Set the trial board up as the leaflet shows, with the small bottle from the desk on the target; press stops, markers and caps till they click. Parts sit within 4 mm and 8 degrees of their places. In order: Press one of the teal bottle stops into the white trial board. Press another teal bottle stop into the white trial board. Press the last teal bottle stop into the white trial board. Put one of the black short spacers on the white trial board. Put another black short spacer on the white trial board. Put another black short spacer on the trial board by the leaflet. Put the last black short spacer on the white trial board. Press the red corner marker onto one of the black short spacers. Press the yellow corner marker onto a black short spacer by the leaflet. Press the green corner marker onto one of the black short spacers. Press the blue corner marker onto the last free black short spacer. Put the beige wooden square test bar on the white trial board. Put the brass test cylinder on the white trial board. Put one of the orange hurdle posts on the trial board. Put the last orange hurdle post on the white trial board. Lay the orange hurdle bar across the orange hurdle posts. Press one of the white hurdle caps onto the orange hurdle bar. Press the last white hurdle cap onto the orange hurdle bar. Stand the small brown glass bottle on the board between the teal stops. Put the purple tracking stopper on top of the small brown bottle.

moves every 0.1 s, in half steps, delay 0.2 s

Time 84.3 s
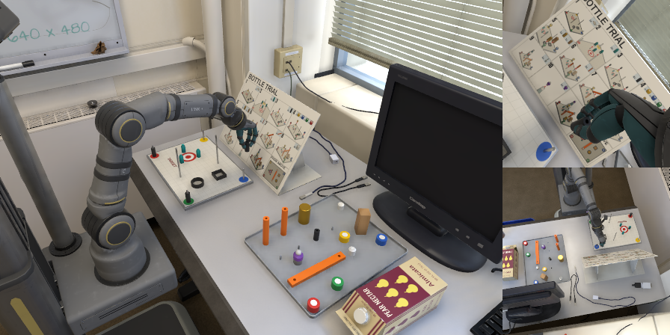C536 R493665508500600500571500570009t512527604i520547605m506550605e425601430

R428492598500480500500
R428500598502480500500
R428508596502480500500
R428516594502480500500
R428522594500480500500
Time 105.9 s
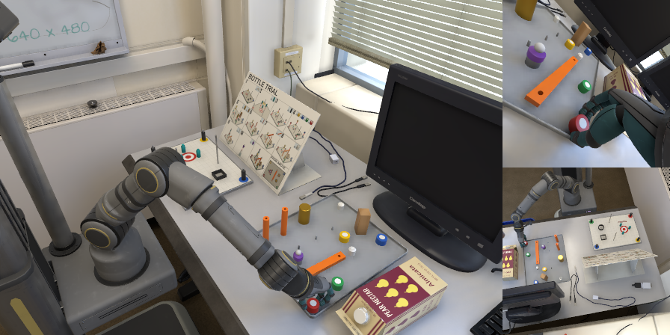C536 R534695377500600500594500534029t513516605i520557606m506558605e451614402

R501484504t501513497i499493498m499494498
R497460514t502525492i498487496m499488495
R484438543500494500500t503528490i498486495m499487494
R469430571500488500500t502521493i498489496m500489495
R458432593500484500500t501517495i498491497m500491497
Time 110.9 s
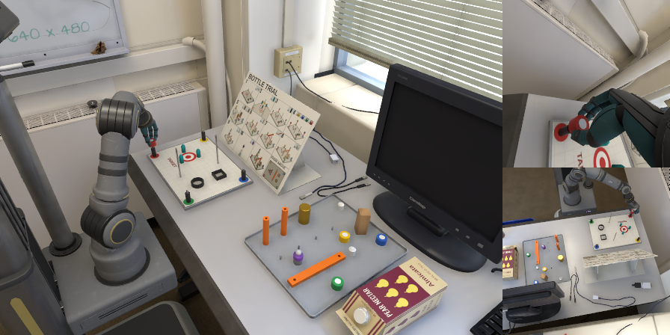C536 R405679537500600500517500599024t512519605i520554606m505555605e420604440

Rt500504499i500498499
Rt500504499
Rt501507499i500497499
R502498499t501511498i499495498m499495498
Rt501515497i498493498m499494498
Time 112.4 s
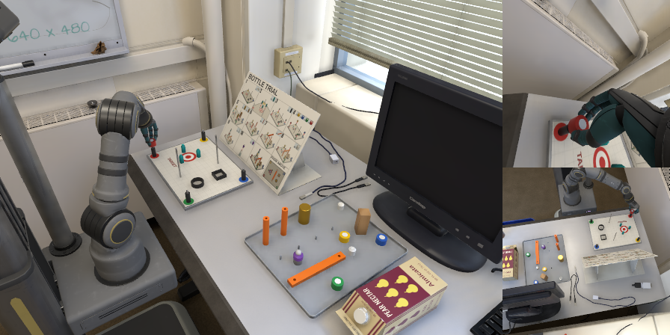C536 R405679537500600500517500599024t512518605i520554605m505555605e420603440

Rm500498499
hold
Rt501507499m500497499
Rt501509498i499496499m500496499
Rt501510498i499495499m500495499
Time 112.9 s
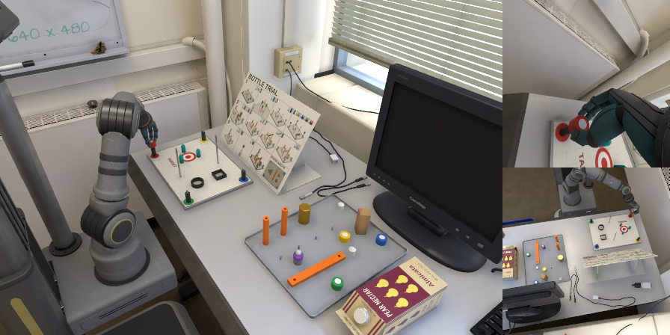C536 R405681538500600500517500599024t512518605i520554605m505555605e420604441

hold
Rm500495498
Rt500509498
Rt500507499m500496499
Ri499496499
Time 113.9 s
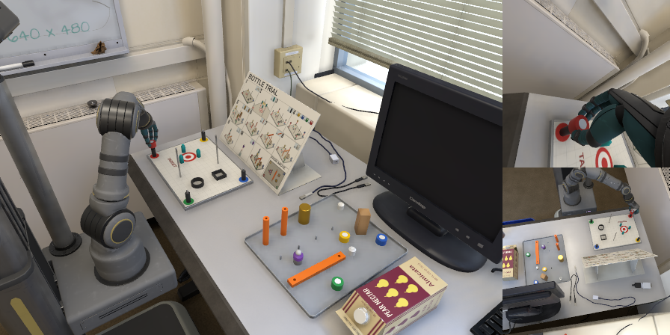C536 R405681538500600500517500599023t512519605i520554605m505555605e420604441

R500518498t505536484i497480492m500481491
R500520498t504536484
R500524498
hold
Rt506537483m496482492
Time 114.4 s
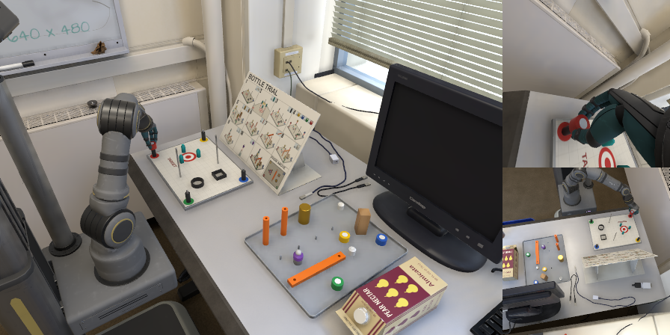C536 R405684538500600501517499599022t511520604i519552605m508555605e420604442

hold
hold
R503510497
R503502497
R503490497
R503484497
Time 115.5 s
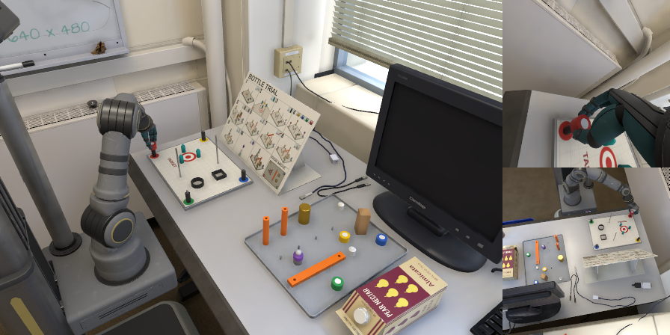C536 R405684537500600499517501599021t511521604i519553606m509556606e420604441

R502490499t503519495i499490497m497489496
R502492500t499500500i499500500m500499500
Rt500499500i500501500m500501500
Rt500499500i499501500m501501500
Rt500499499i500502499m500502499
Rt500498499i500502499m500502499
R502498499t501494500i500509500m500507499
Rt502494500m499506499
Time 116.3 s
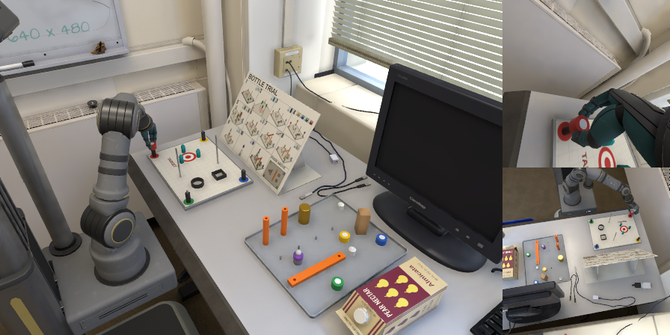C536 R405683537500600500517500599027t511518604i520555606m510558606e420604441

Rt502498501m498504500
R502496499i500503500m498501500
R505476497e508496492
R515454495500502500500t500499500i500503500m498502500
R546446486500510500500
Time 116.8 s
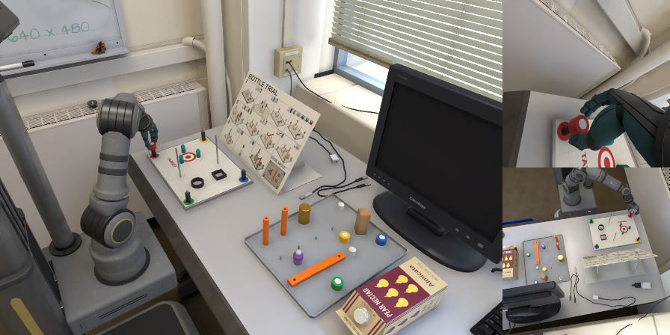C536 R405683537500600500517500599039t512513604i520564606m508565605e420604441

R577450477500520500500
R602458469500526500500
R610464462500528500500
R612466452500530500500
R608466443500530500500
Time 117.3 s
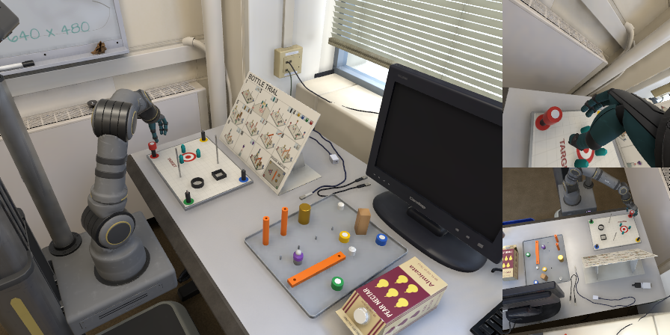C536 R417672534500600500527500596042t512512604i520567606m506567605e420601433

R603466436500530500500
R600468431500530500500
R599474427498530500500
R598482425498532500500
R596490422498532500500
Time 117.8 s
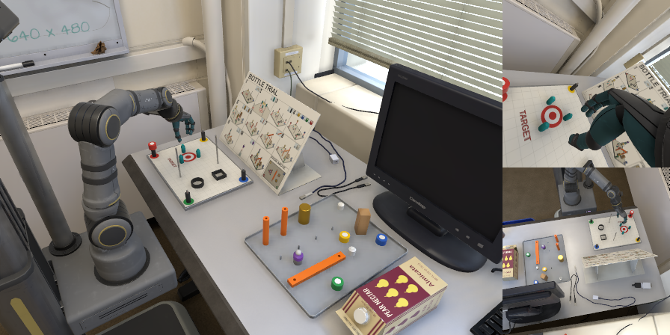C536 R442665521500600501550500587042t512512604i520567606m506567605e412597423

R597496420500532500500
R599504421500530500500
R599510421500530500500
R596516422498530500500
R596518422498532500500
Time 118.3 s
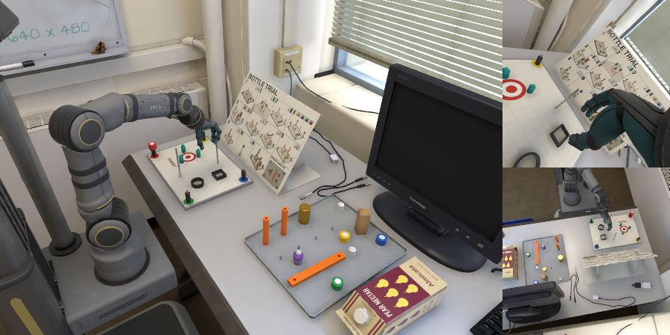C536 R465662503500600500570500571042t512512604i520567606m506567605e406597419

R598518424498532500500
R600518425500532500500
R599516427500530498500
R599514427500530498500
R601514427500532500500
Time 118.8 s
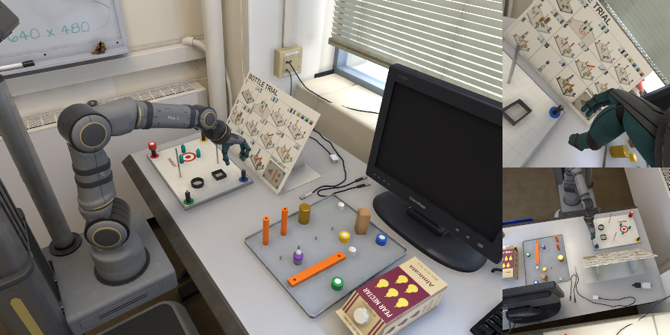C536 R487667484499600500586501552042t512512604i520567606m506567605e411597419

R601514427500532500500
R603514428498532500500
R603514428499530498500
R603514430499530498500
R602514432500530498500
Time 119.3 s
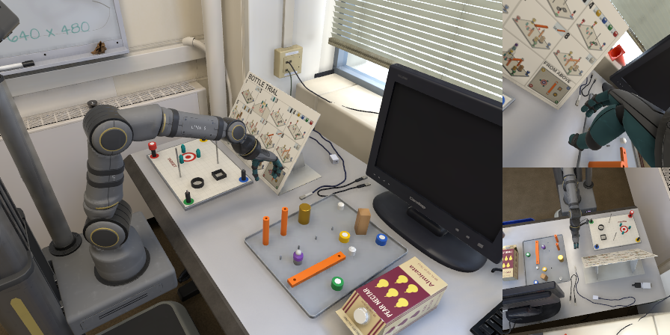C536 R511670467499600500596501528042t512512604i520567606m506567605e423599419

R602514432500532498500e571532496
R602514432500532498500
R604514432500532498500
R604514432500530498500
R604514434499530498500
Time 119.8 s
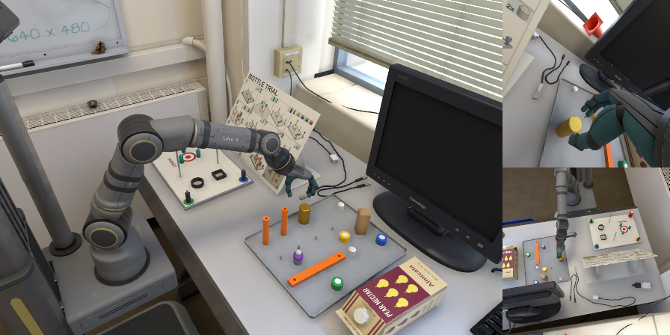C536 R535674451499600500600501503042t512512604i520567606m506567605e439605418

R602518434498530500500
R589536443500528500500
R575556452500524498500
R548562472
R524554487
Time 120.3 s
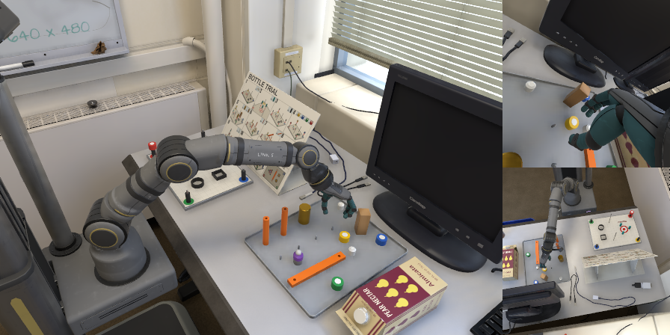C536 R559678435499600500598501479042t512512604i520567606m506567605e458620419

R506534499
hold
hold
hold
hold
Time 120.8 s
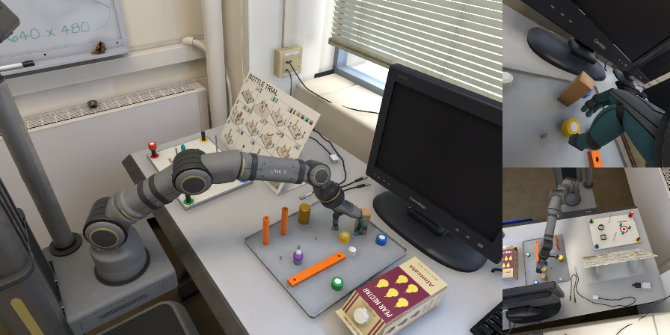C536 R565689431500600500596500473042t512512604i520567606m506567605e463628420

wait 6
R498512500
R496522499
R496528499
R498528500t501503500i500497500m500497500
R500522500t501506500i500491500m500491500
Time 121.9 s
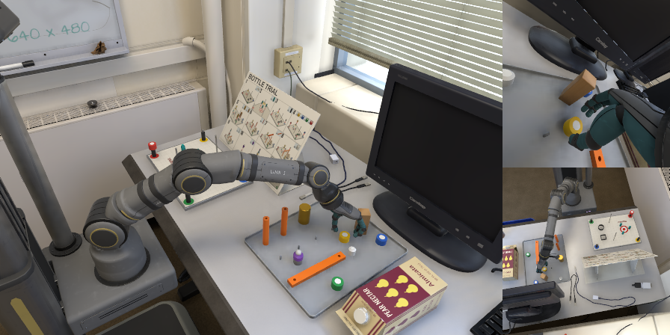C536 R565691431500600500596500473042t512512604i520567606m506567605e463628420

R500514500i500495500m500495500
Rt500505500i500493500m500494500
Rt500504500i500495500m500496500
Rt500504500
Rt500502500m500499500
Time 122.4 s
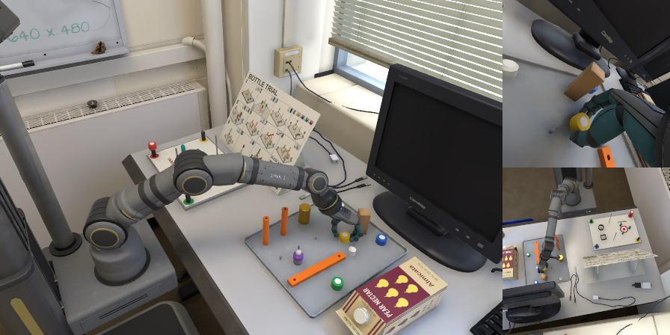C536 R564695431500600500596500473030t513517604i520560606m506560606e464629420

Rt501514497i499492498m499493498
R500496500t502525491i499486495m499488494
R500476500t502525491m499488495
R498450501t502521493
R486426507t502518495i498488497m500491498
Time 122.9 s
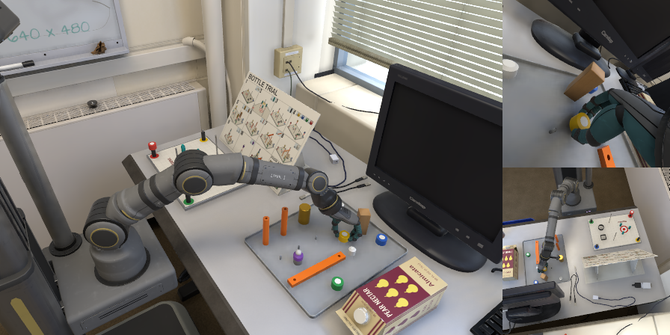C536 R564695431500600500596500473022t513521604i520556605m505556605e464629420

R471416518500498500500t502517496i498489498m500492498
R444422536500488500500t502514497i498491498m500494498
R423438550500476502500t502510498i499493498m500495498
R409452563500470502500t501508498i499494498m500497498
R407460571500470502500t501506499i499495499m500498500
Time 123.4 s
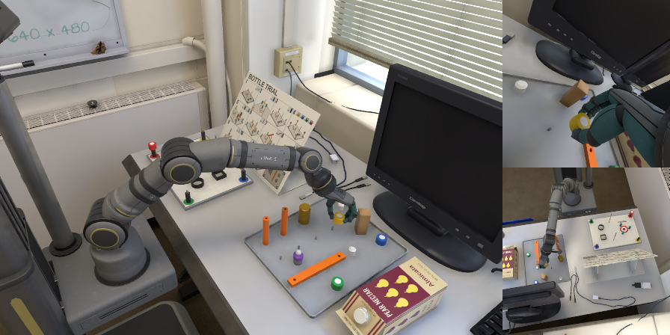C536 R557679436501600500597499477023t512520604i520555606m505555605e458620420

R411464582500472500500t501505499i499496499m500499500e435450495
R416466587500472502500t501505499e443462497
R423466593500470502500t501504499i499497499
R426468596501470502500
R429468598501470502500t501506499i499496499
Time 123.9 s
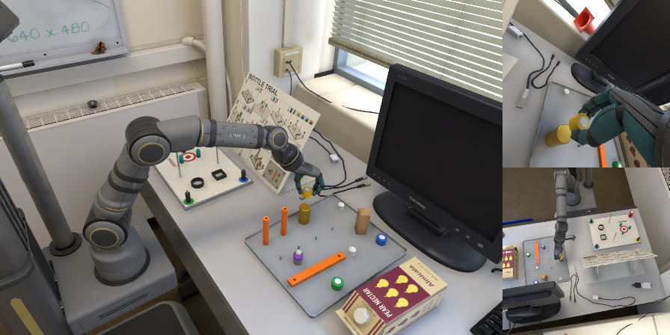C536 R537669453501600499600499501024t513519604i520556606m506556606e441606420

R429472600500470502500t501510498i499494498m500497498
R431476603500470500500t501514497i499492498m500495498
R431480603500470500500t501514497m500494498
R429484600502472500500t501516496i499491498
R429490600501472502500t502515496
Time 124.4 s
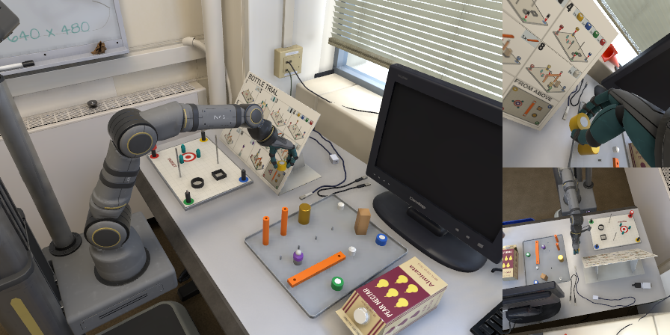C536 R520663477501600500597500525023t513520604i520555605m506555605e433602422

R427496600500470502500t501513497i499492498
R427500600500470500500t501511498i499493498m499496499
R425500599500470500500t501509498
R423498599502470500500t501507498i499494498m500497499
R424496597502470500500t501506499i499495499m500498499
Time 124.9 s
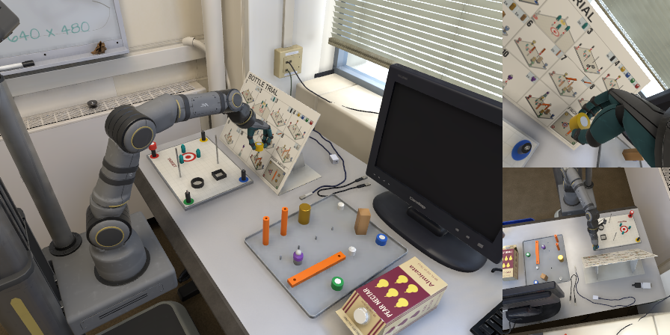C536 R503661501500600499588500547023t513520604i520555606m505556605e431602426

R422494597502470500500t501505499i499496499
R422496595500470500500t502509499i499495499
R420502596500470500500t502512498i499493498m500496499
R420510594500470500500t501513497e517526543
R421518592502470500500t501511498
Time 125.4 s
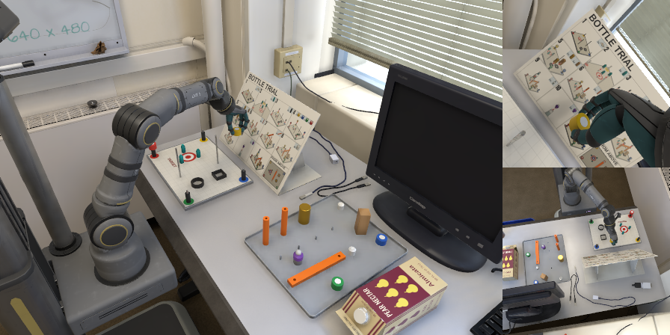C536 R484660524500600500574500567024t513520604i520555606m505556605e432605434

R423524591502470500500t501509498i499494498m500497499
R423532591502472500500t501507499i499495499m500498499
R424538589500472500500t501505499
R426542587500472500500t500505499i500496499m500499499
R429544584502472500500m500499500
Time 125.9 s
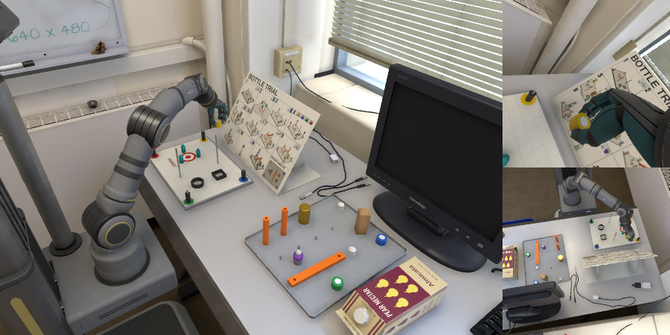C536 R466666547500600500556500583024t513520605i520556606m505556605e435612446

R432546579502474500500
R449546558502482500500t501508499i499495499m500497500
R469542534502488500500t501509498i499494499m500496499
R489526514m500497499
Rt501507499i499495499m500498499
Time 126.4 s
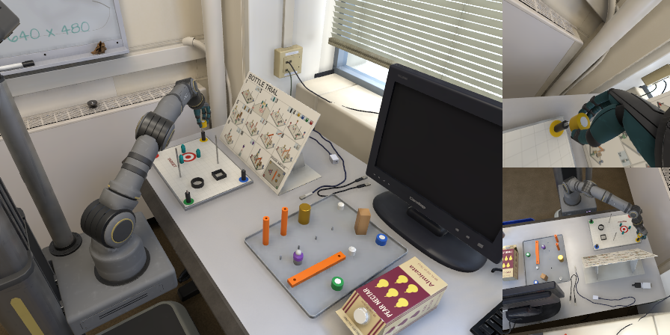C536 R450677564500600499539501592024t513520605i520556606m505556606e434624460

Rt501505499
Rt501504500i499496499m500499500
Rt501503500
Ri500497499
Rt500503499
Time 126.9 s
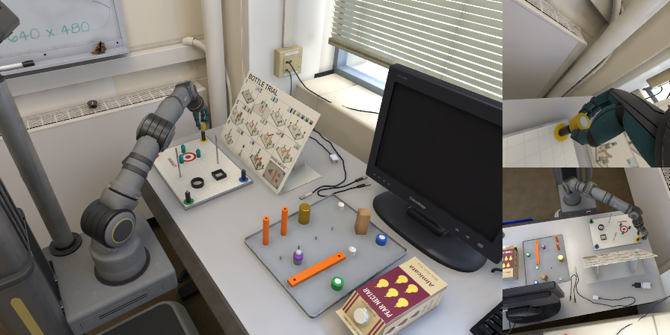C536 R449679565500600500537500593024t513519605i520556606m505556606e434626462

hold
Rt500503499m500500499
Rt500504499m500499499
Rt501508499i499496499m500498499
Rt501513498i499494499m500496499
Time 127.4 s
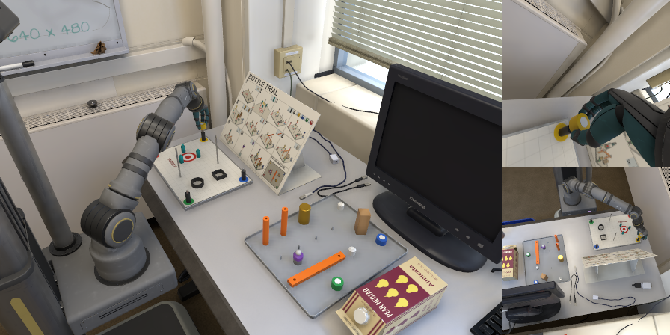C536 R449679565500600500537500593025t513519604i520555606m505556605e434626462

Rt502517496i499492498m500494498
Rt502514497
Rt501510498i499493498m500495499
Rt501507498i499494498m500497499
Rt501505499i499495499
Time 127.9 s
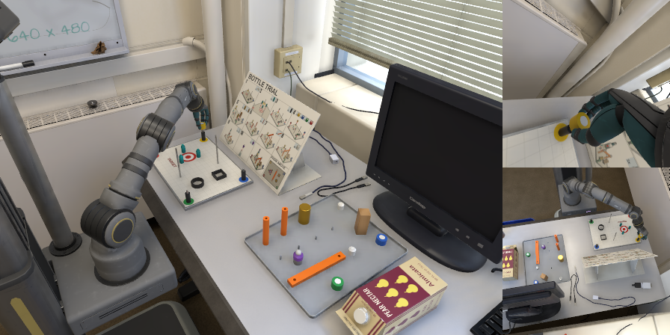C536 R449679565500600500537500593023t513521604i520556606m506556605e434626462

Rt501504499i499496499m500499499
hold
hold
R503502497t501507499m500498500
R505508497t501510498i499494498m500497499
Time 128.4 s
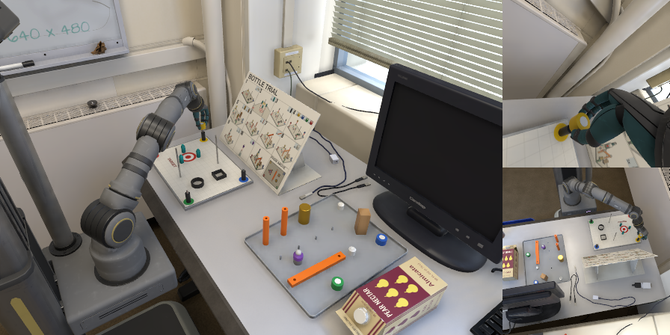C536 R449679565500600500537500593024t513519604i520556606m506556605e434626462

R505512497t501511497m500496499
R505514497t501510498
R502508499
Rt501512497i499492498
R500500498t501513497m499495498
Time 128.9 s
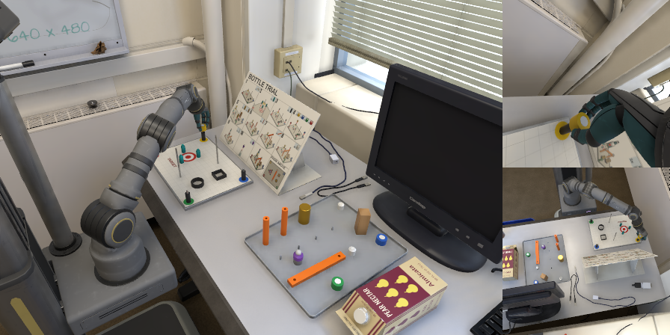C536 R450682565500600500537500593023t513520604i520556605m506556605e434626462

hold
Rt501512497
hold
hold
R500502498t502520494i498488496m500492497
R500506498t503531488i497482494m500486495
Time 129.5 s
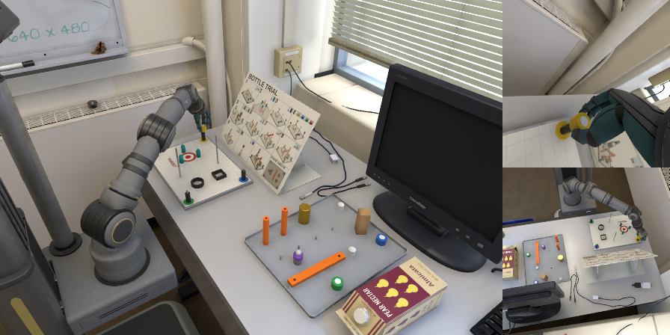C536 R450682565500600500537500593023t513521604i520556605m505555605e434627462

R500510498t504535484i497479492m499484493
R500512498t504535484m499484493
R500516498
R500518498
R500524498
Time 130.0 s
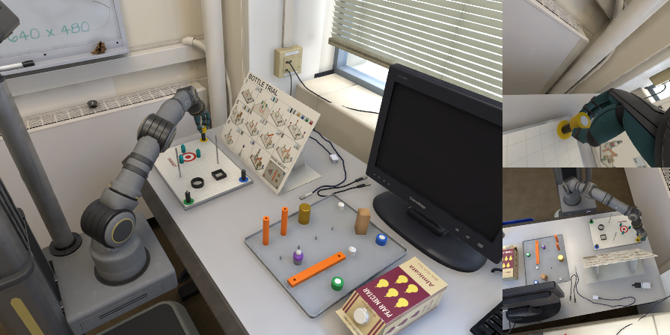C536 R450684565500600500537500593020t513522604i519556605m504554605e434627462

R500528498
R500528498
Rm500484492
hold
hold
